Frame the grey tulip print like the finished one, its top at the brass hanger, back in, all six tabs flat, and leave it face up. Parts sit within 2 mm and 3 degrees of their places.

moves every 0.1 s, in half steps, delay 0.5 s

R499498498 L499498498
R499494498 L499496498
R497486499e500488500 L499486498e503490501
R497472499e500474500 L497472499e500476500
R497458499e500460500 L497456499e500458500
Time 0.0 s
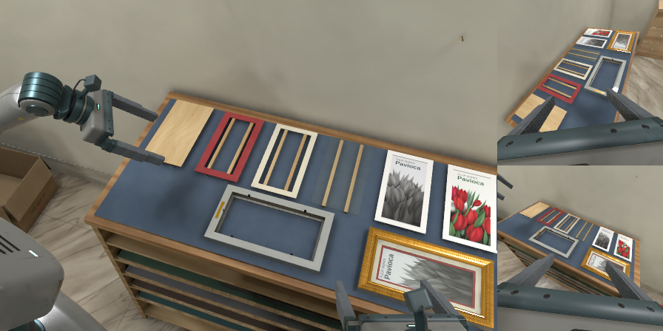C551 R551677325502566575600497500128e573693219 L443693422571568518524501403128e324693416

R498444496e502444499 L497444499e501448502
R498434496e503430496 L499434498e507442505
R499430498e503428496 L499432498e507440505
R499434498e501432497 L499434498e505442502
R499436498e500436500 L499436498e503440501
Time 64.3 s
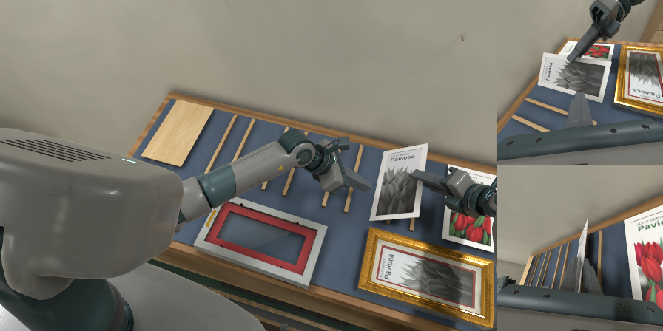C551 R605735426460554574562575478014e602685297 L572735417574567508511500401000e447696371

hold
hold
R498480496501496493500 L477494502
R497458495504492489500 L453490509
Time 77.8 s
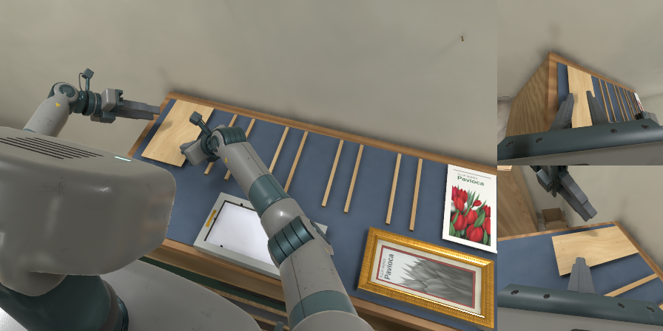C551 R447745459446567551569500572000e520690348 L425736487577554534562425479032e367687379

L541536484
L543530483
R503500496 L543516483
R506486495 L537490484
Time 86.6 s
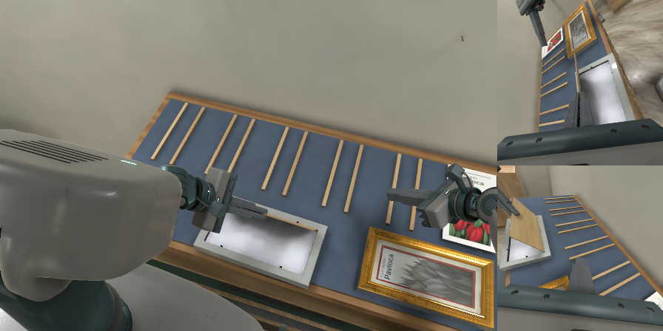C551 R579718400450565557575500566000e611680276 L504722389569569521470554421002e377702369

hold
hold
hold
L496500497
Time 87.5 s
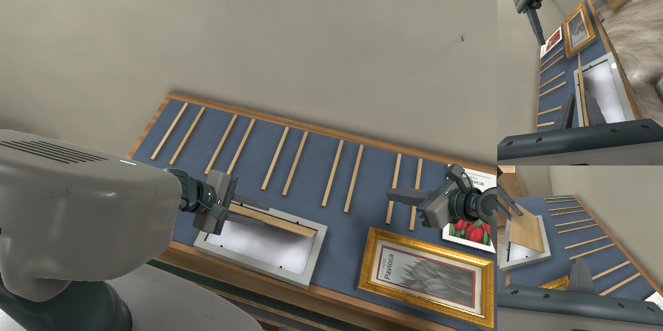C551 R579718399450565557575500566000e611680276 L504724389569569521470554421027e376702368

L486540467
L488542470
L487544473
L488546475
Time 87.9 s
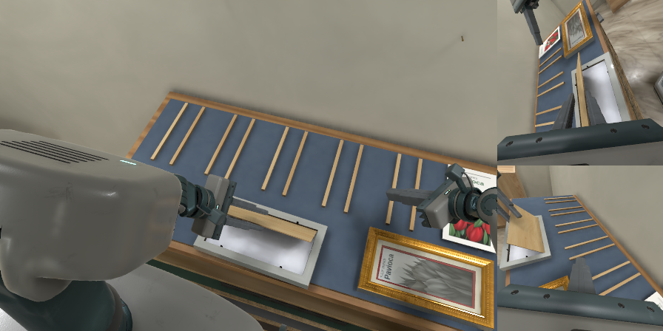C551 R579718400450565557575500566000e611680276 L503727386569569521470554421027e375703367

L488548475
L490538474
L488524475
L490510474
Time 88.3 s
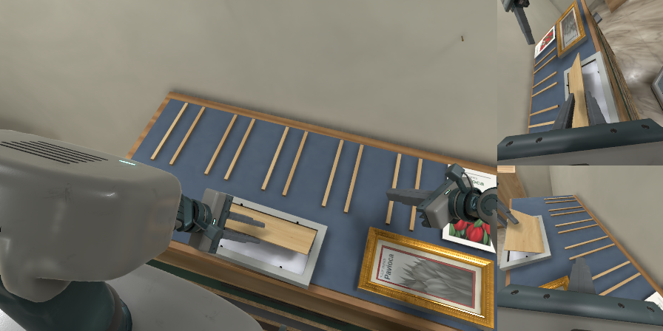C551 R579718399450565557575500566000e611680276 L501733381569569521470554421027e373706361

L489502477
L489494478
L490490480
L493488486
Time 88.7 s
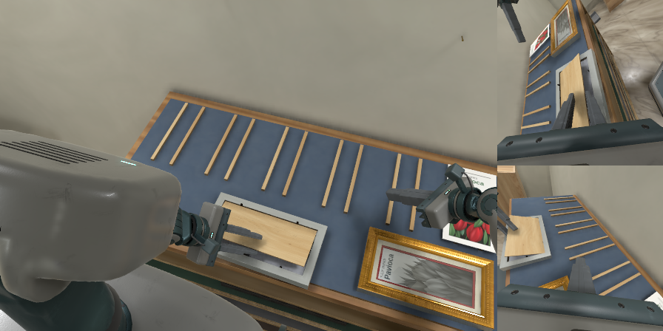C551 R579718399450565557575500566000e611680276 L500740378569569521470554421027e370708356

L496492491
hold
hold
hold
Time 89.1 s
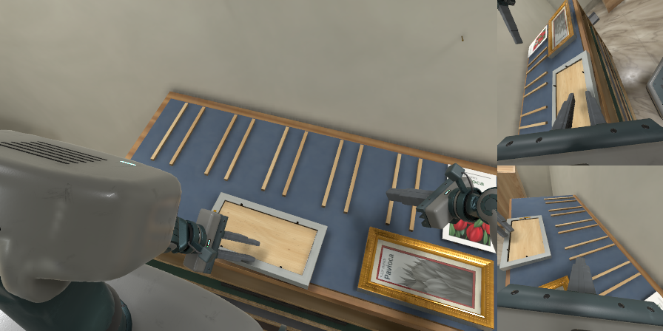C551 R579718399450565557575500566000e611680276 L498741374569569521470554421027e369709353

R488500497 L497486499498500501473
R475504494 L496474500497498499500
R453510490500502500500 L492462502495494498500
R431514487 L487462502492490497500
R409520482499502498500 L481468502486482498500
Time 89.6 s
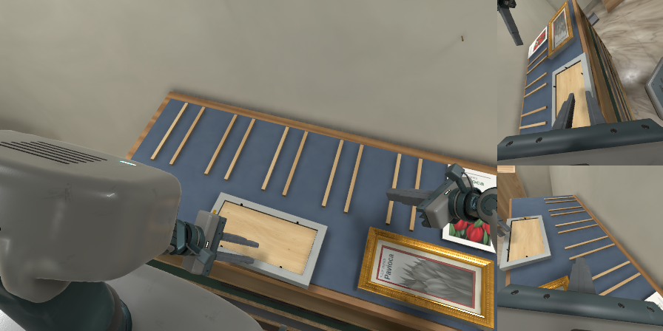C551 R579718400450565557575500566000e611680276 L498740373569569521470554421027e368709352

R395524480 L476476505480474496500
R388526479 L469484509475466494500
R386528480499502498500 L463490511471462494500
R388526479 L461494512468460493500
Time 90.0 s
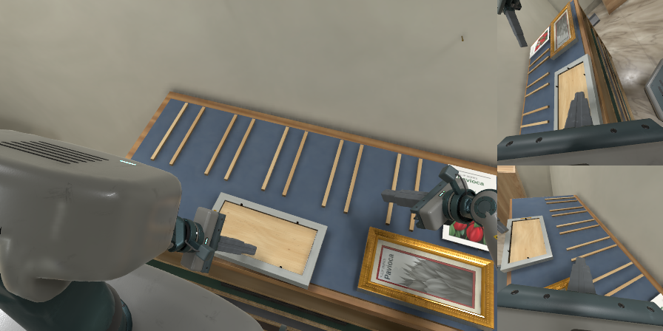C551 R575719399450565558576500565000e610680275 L497736373569570521471552420000e368709353

R387528477497502499500 L462496514468458493500
R380530478 L461500512468458493500e490510469
R373534477497502499500 L461502512469458495500e490508471
R363538475 L461508510469460495500
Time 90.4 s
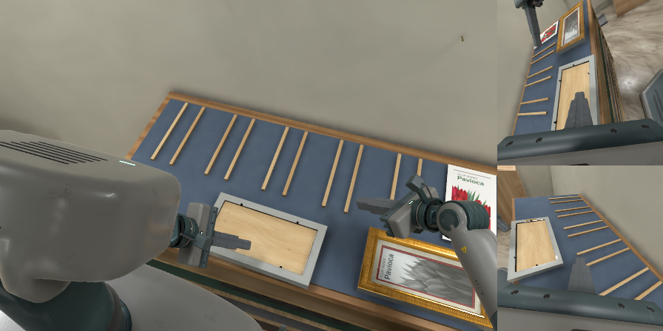C551 R559723396451565558576500565000e608684274 L494732374567570523484544412000e368710351

R361538474 L461510512471460494500
R363540475499502498500 L463514511472462493500
R373540477 L467518509473464495500
R397538481497502499500 L472522507479472497500
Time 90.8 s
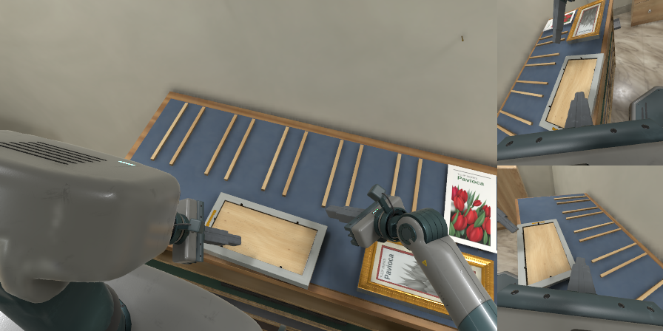C551 R541728393452566557577500564000e603691274 L488732376564572525506527404000e366712346

R426534485 L479524503483478497500
R453530490497500499500 L487522502488484499500
R472524493 L494520501493488499500
R484516494 L496514500
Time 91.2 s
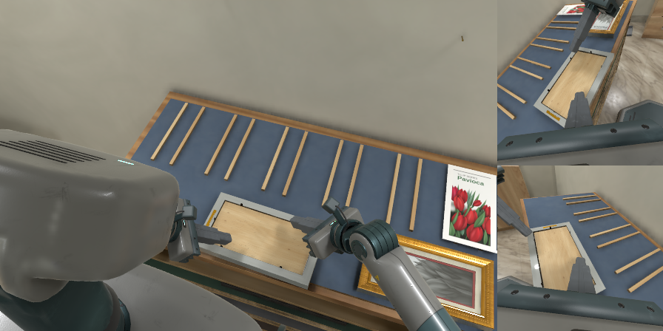C551 R520734390453567557577500563000e592701276 L482734378561575526527511404000e364713341

L497508499497496499500
hold
hold
hold
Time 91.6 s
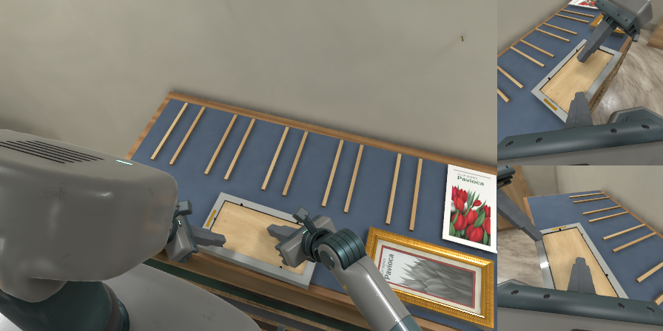C551 R508740388454568557578500563000e582709277 L479738379559576526538502408000e363714336

hold
hold
hold
R502498499 L502498499
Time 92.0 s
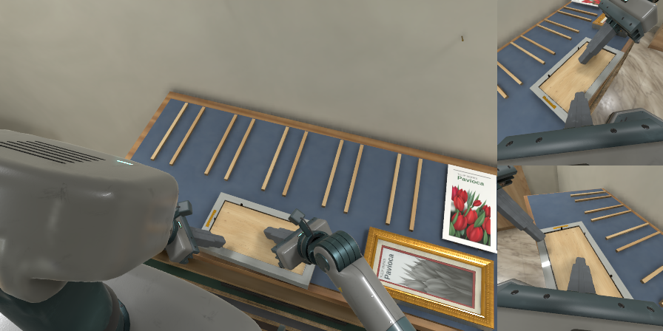C551 R507741387454568557578500563000e580710277 L479739379559577526541500409000e363715335

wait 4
R499508498 L499502498
R499516498 L500508500
R499526498 L501514502
R499530498 L502516504
R499526498 L504516509
R499520498 L504516513
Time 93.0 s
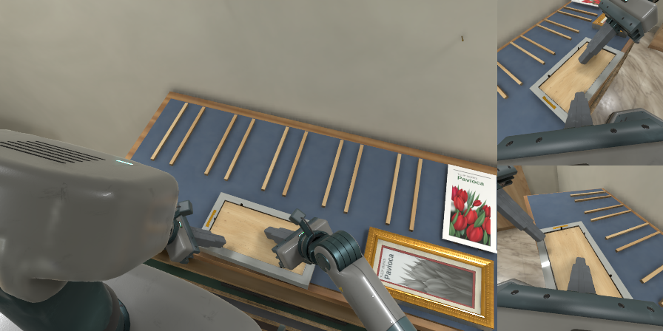C551 R507741387454568557578500563000e580710277 L479739379559577526541500409000e364715335

L506514517
L507516519
L508522521
L507526519
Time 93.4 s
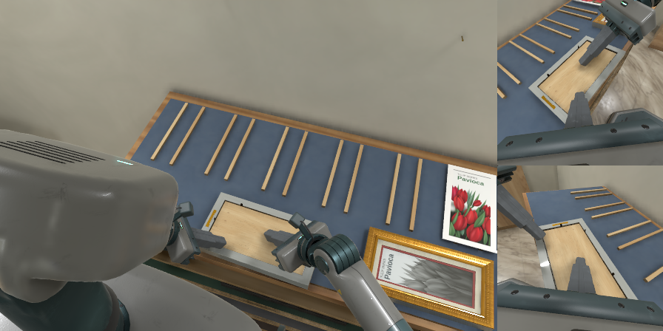C551 R507745387454568557578500563000e580711276 L479741380559577526541500409000e364715334

L506526513
L504526507
L502524504
R503518496496500497500 L502524504
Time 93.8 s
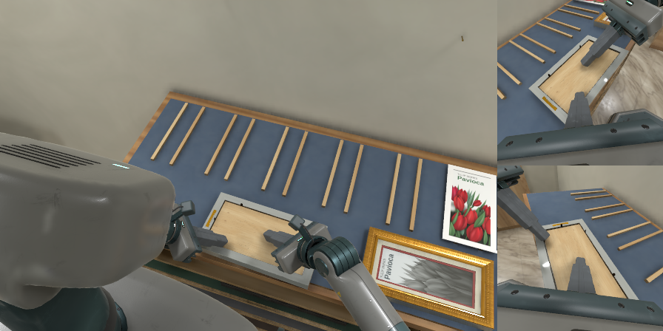C551 R507745387453567558578500563000e579711275 L480743382559576526541500409000e364715335

hold
hold
L501504502
L500486504
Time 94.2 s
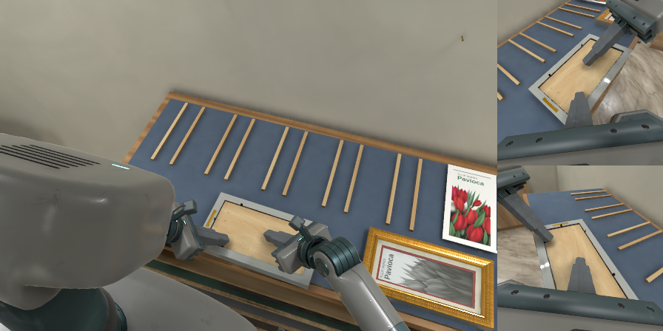C551 R507745387453567558578500563000e579711275 L481745384560576526541500409000e365715336

L494470519
L484456537
L472462556
L465476570
L464498573
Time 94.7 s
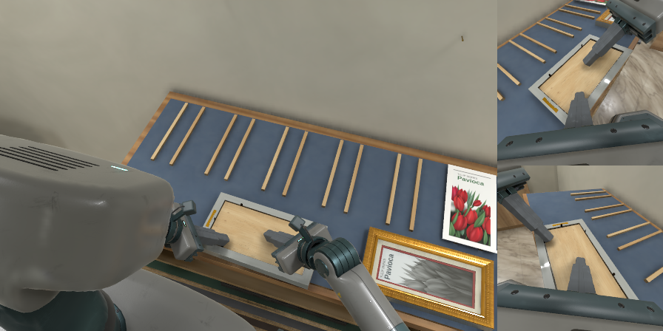C551 R507745387453567558578499563000e579711275 L481745384560576526541500409000e364715335

R500518496 L470510566
L485518543
L502518519
L514516502
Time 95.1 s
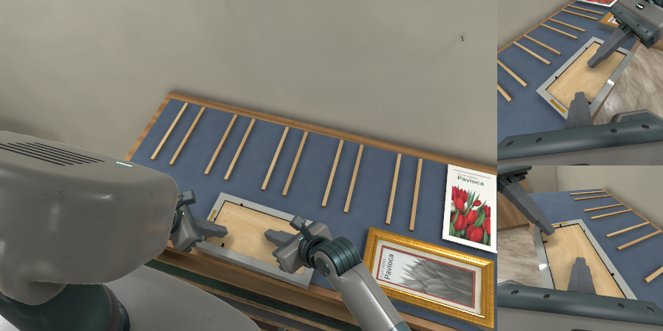C551 R507745388453567558578500563000e580711275 L479740388559577526541500409000e364713340

L519516493
L521520492
L521526492
L515530495
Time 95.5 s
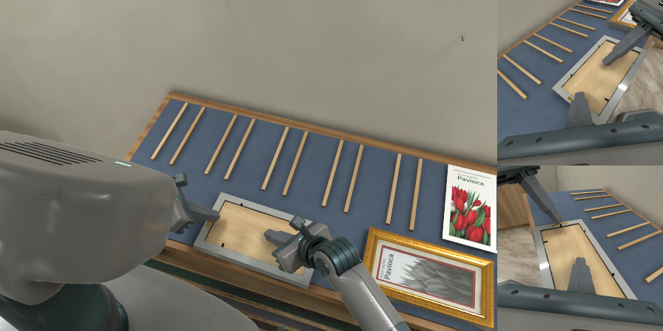C551 R507745388453567558578500563000e580711275 L474741399559577526541500409000e360709345

L510528497
L505524497
hold
hold
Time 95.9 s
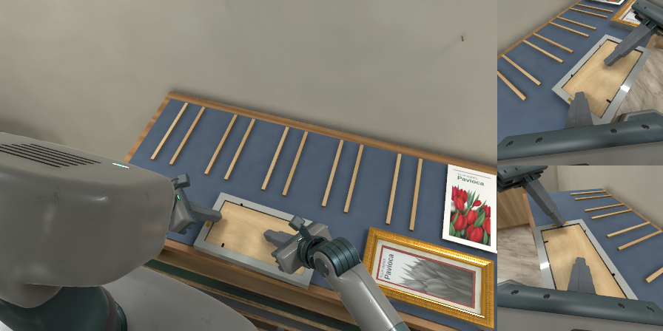C551 R507745388453567558578499563000e579711275 L476743399559576526541500409000e362710345

hold
L504504498
L504486500
L518470514
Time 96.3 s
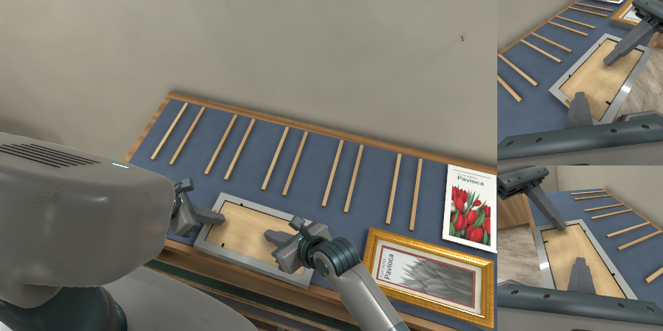C551 R507745388453567558578499563000e579711275 L478745398559576527541500409000e364711343

L537456531
L555460549
L569478560
L571498563
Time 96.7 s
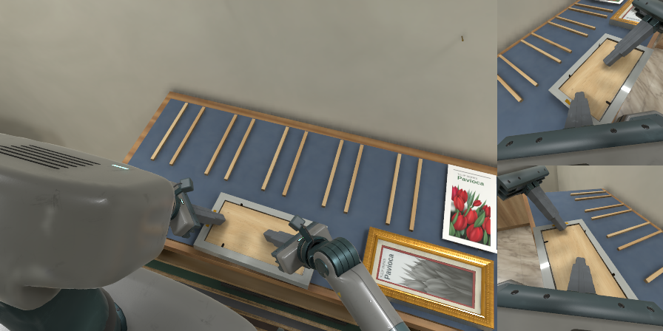C551 R507745388453567558578500563000e579711275 L478745398559576527541500409000e364711343

L563512556
L540518532
L516518506
L500516487
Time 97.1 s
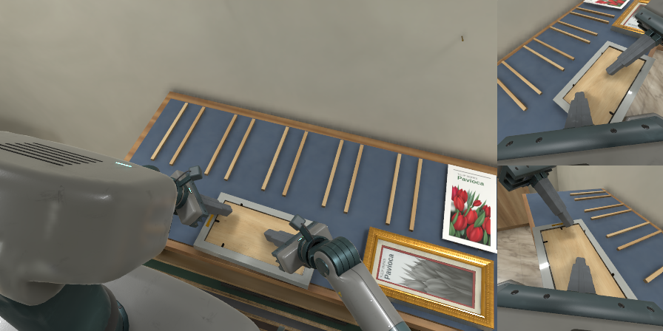C551 R507745388453567558578500563000e580711275 L483740403559577526541500409000e369711349

L493516481
L492522479
L493528481
L495534485
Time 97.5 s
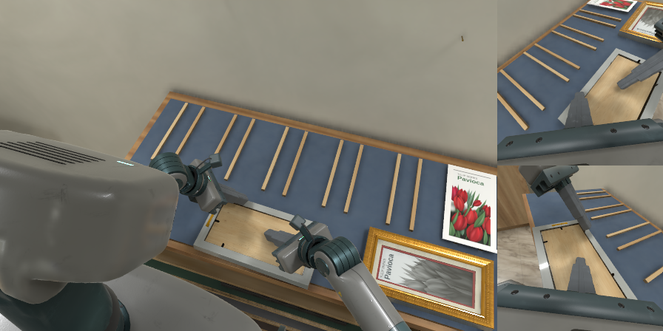C551 R507745388453567558578500563000e580711275 L493741411559577526541500409000e380712356

L497538488
L498532496
hold
L499518503
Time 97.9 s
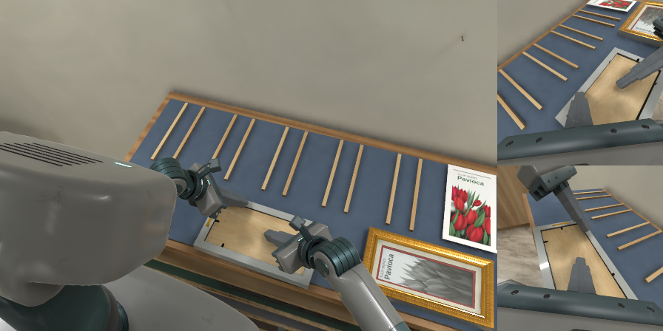C551 R507745388453567558578500563000e580711275 L492742410559576527541500409000e380713354

L499518503499500503500
hold
hold
R505500497494508496500 L501500502500506500500
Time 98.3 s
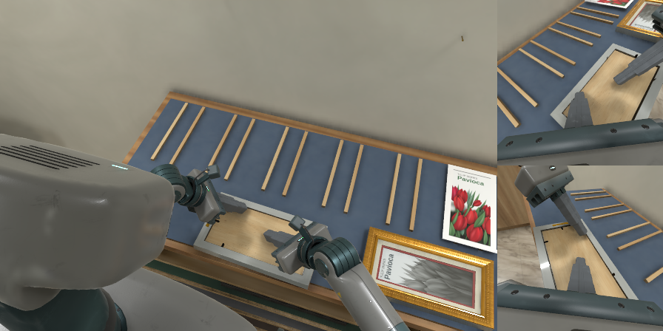C551 R507745388453567558578500563000e579711275 L491745407559576526541500409000e379713352

R510482497490514494500 L505484497500514496500
R521466506488522493500 L517474480503520492500
R531452518489524492500 L533470457504524489500
R544460530490524494500 L546474426504524489500
R555476540490524494500 L556486406504524489500
R563492547490524494500 L560500404504524489500
R565500551490524494500 L553512416504524489500
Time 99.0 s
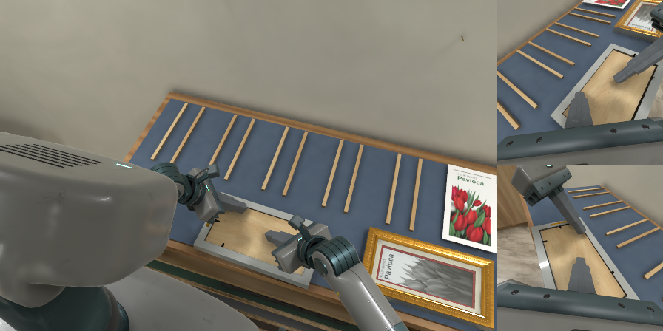C551 R508745387457569558580500560000e579712275 L492745408561576524537500407000e378713352

R558508545 L537522444
R543514534496510497500 L518530469
R528518515 L506528486
R510518497 L501522493
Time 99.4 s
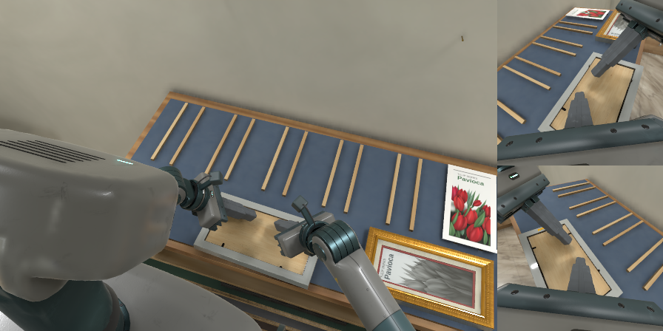C551 R515739392467574559587500549000e577712280 L499742397568572517525500403000e378713352

R499518485
R493518481
R493520481
R495526480
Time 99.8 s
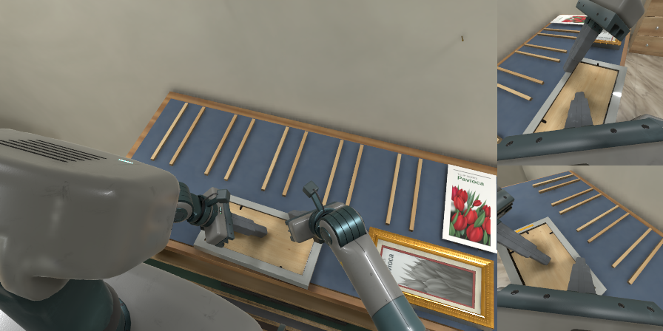C551 R524740399473577559591500541000e577711286 L505745389572569512516500401000e379715349

R495534480
R497538486
R502528495
R503520496
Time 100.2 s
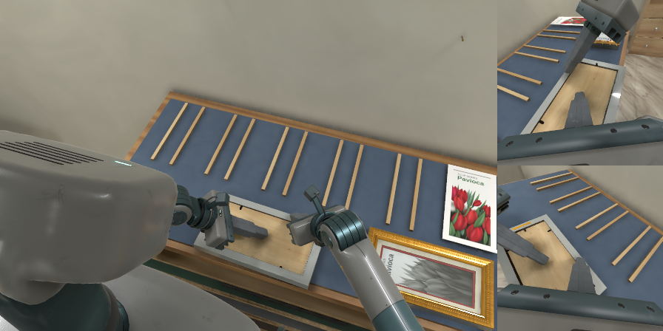C551 R524742398474576560591499541000e577711284 L505745388573567512516501401000e379715348

hold
hold
R504500498
R506482495
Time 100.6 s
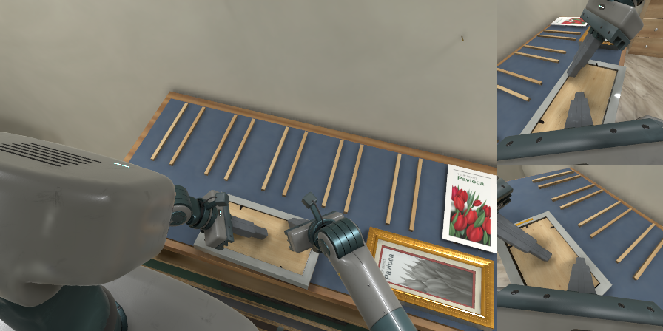C551 R523745396473576560591500541000e576712281 L505745388573567512516500401000e379715348

R514466478
R525456456
R536460431
R543478415
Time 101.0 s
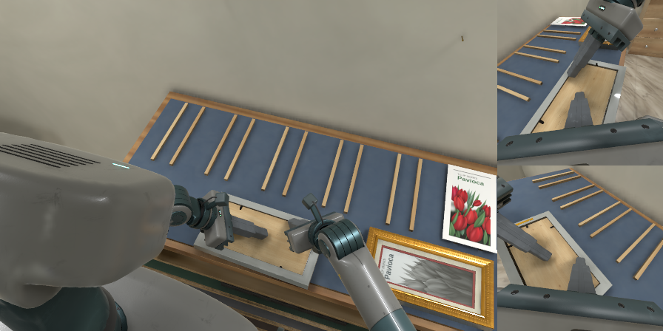C551 R523745396473575560591500541000e576712281 L505745388573567512516501401000e379715348

R541498411
R536512423
R518518451
R500520478
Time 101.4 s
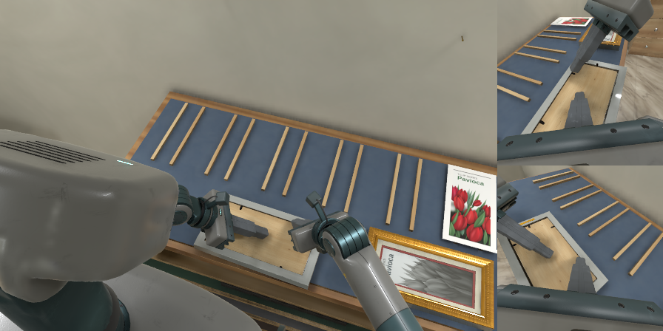C551 R525741393474576559591500541000e578711280 L505745388573567512516500401000e379716348

R486518498
R480518505
R478522504
R480526505
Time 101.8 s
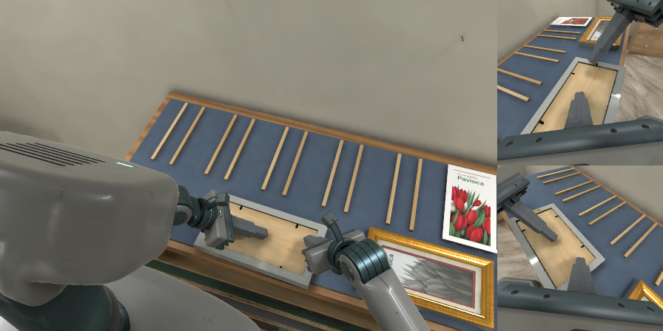C551 R532740380474576559591500541000e585708267 L505745388573567512516500401000e379715348

R485532501
R490534498
R496530495
hold
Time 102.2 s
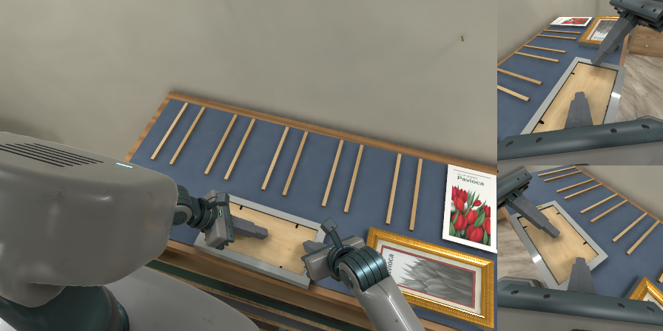C551 R530742379474576559591499541000e585708264 L505745388573567512516501401000e379715348

hold
hold
R504520494
R504524494
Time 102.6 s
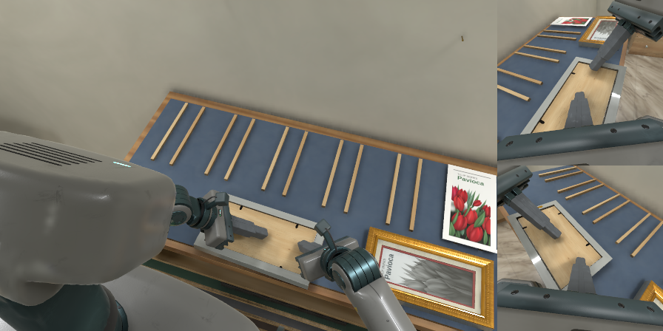C551 R528745380474575560591499541000e582710265 L505745388573567512516500401000e379715348

R504530494
R504532494
R504534494
hold
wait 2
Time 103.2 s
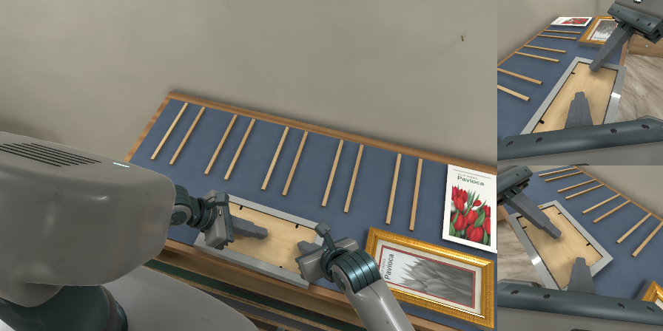C551 R528745380473575561591500541000e582710264 L505745388573567512516501401000e379715348

R504518494
R504504494
R504492494
R505484491
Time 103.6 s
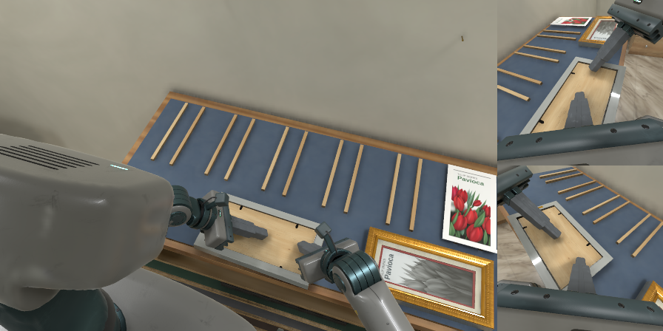C551 R528745380473574561591499541000e582710263 L505745388573567512516501401000e379715348

R505484493
R505490493
R501506497
R500520500
R500530500
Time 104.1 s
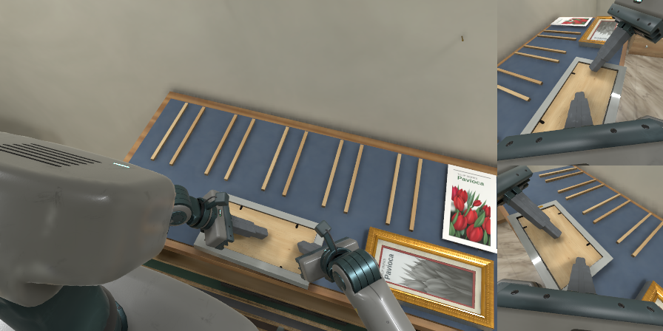C551 R528745380473575560591500541000e582710264 L505745388573567512516500401000e379716348

R499532498
R499530498
hold
R499530498
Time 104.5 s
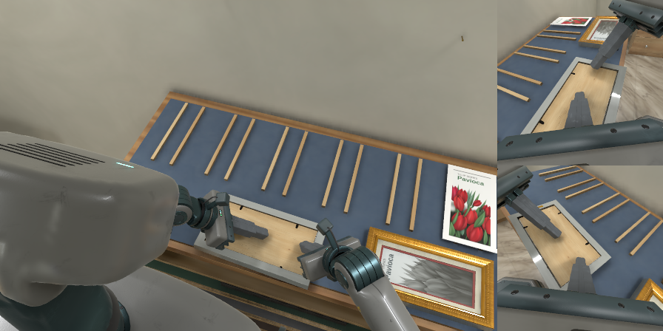C551 R529744379474576559591500541000e583709265 L505745388573567512516501401000e379716348

hold
hold
R497508499
R494486496
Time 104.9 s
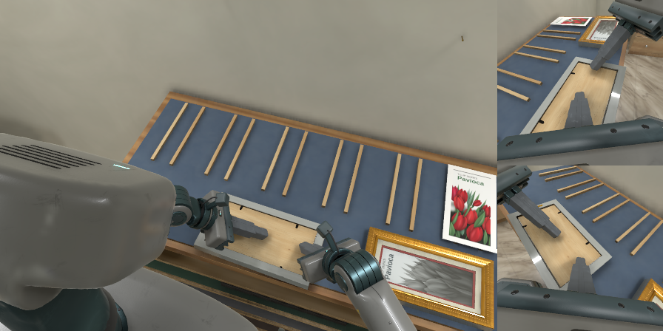C551 R529745379474575560591499541000e583709264 L505745388573567512516501401000e379715348

R480470485
R462456472
R443460452
R431476440
R431498440
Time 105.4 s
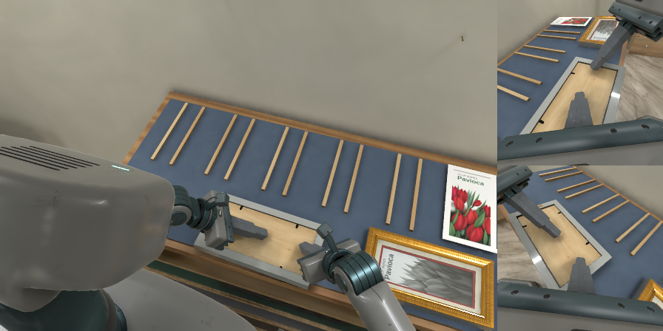C551 R529745379474575561591499541000e583710263 L505745388573567512516501401000e379715348

R438510450
R460518473
R481520494
R499518512
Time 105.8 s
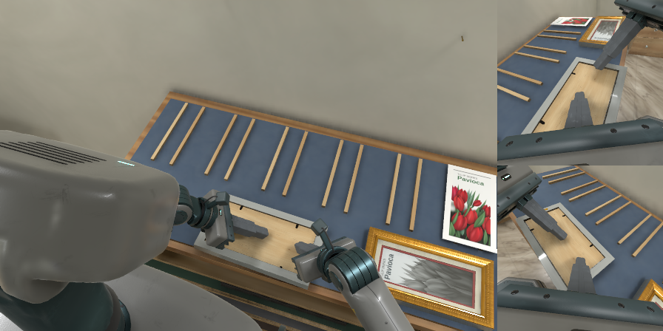C551 R524740376474576559591500541000e581711264 L505745388573567512516500401000e379716348

R506518517
R507522519e505498511
R506526517
R508530512
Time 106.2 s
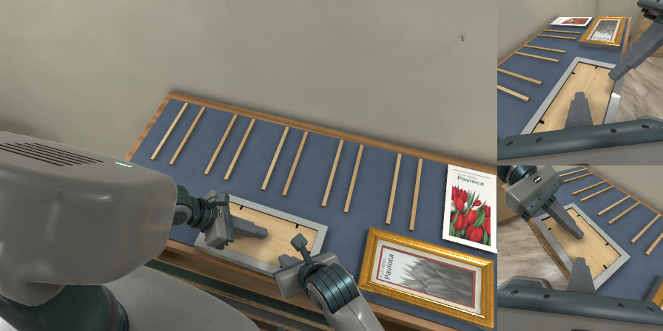C551 R515741368474577559591500541000e575714260 L505745388573567512516500401000e379715348

R507532505
R504530500
hold
hold
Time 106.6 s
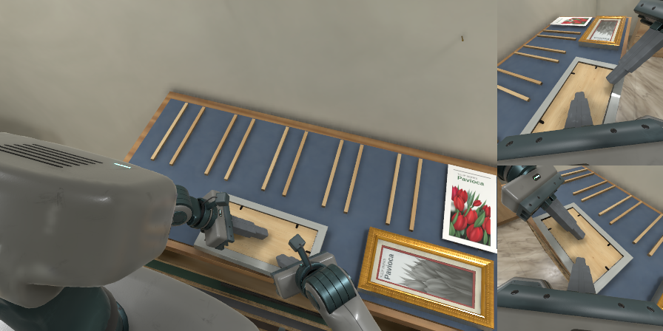C551 R514743370473576559591500541000e575715260 L505745388573567512516501401000e379715348

hold
hold
R502522490
R502526490
